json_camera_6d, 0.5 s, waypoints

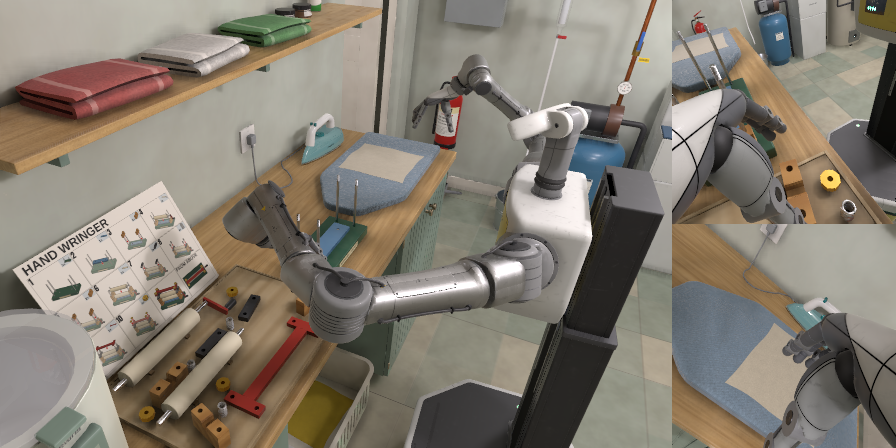R 335 -335 1720, -3 84 54, -93 -21 29, 104, tips 9 -10 133, 25 112 135, 7 113 135, -11 113 131. L -66 123 1231, 33 89 33, -52 46 -72, 101, tips 9 7 134, 25 -110 136, 7 -109 136, -11 -43 71. Base. Camera 1747, 3 -84 -54
{"right": {"position": [0.335, -0.335, 1.720], "rotation": [-0.355, 0.498, -0.791, -0.935, -0.212, 0.286], "gripper": 0.104, "thumb": [0.009, -0.010, 0.133], "index": [0.025, 0.112, 0.135], "middle": [0.007, 0.113, 0.135], "ring": [-0.011, 0.113, 0.131]}, "left": {"position": [-0.066, 0.123, 1.231], "rotation": [0.792, -0.066, -0.608, -0.516, 0.459, -0.723], "gripper": 0.101, "thumb": [0.009, 0.007, 0.134], "index": [0.025, -0.110, 0.136], "middle": [0.007, -0.109, 0.136], "ring": [-0.011, -0.043, 0.071]}, "base": [0.000, 0.000, 0.000]}

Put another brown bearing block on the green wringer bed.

{"right": {"position": [0.335, -0.335, 1.719], "rotation": [-0.354, 0.499, -0.791, -0.935, -0.212, 0.285], "gripper": 0.104, "thumb": [0.009, -0.010, 0.133], "index": [0.025, 0.112, 0.135], "middle": [0.007, 0.113, 0.135], "ring": [-0.011, 0.113, 0.131]}, "left": {"position": [-0.067, 0.181, 1.267], "rotation": [0.758, -0.033, -0.651, -0.579, 0.427, -0.695], "gripper": 0.100, "thumb": [0.009, 0.007, 0.134], "index": [0.026, -0.109, 0.136], "middle": [0.007, -0.109, 0.136], "ring": [-0.011, -0.043, 0.071]}, "base": [0.000, 0.000, 0.000]}
